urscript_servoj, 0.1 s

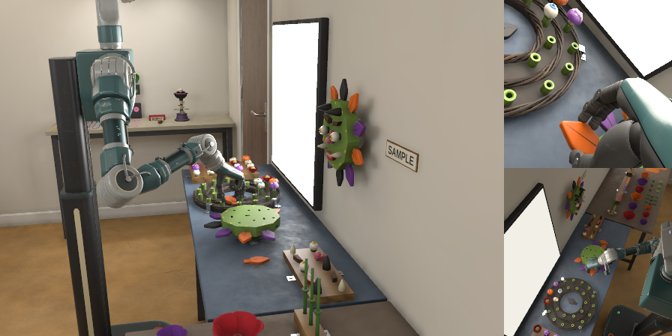R joints 0 40 -30 126 18 -68 27, 409 -117 87, 0 0 -100, 95 31 0, 32, tips 15 22 124, 24 69 125, 6 69 125, -10 42 56, -22 42 51. Torso joints 803. Base. Camera 217 -1596 626, 17 94 -28, 98 -18 -1
servoj([0.0074, 0.6921, -0.5189, 2.1962, 0.3195, -1.1942, 0.4787])
rq_move(171)
set_thumb([0.015, 0.022, 0.124])
set_index([0.024, 0.069, 0.125])
set_middle([0.006, 0.069, 0.125])
set_ring([-0.010, 0.042, 0.056])
set_little([-0.022, 0.042, 0.051])
set_torso([0.803])
set_base([0.000, 0.000, 0.0000])

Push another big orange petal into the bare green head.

servoj([-0.0200, 0.6769, -0.5349, 2.1472, 0.2841, -1.1311, 0.4714])
rq_move(211)
set_thumb([0.016, 0.035, 0.121])
set_index([0.023, 0.061, 0.123])
set_middle([0.006, 0.062, 0.123])
set_ring([-0.010, 0.042, 0.057])
set_little([-0.021, 0.042, 0.051])
set_base([0.000, 0.000, -0.0001])
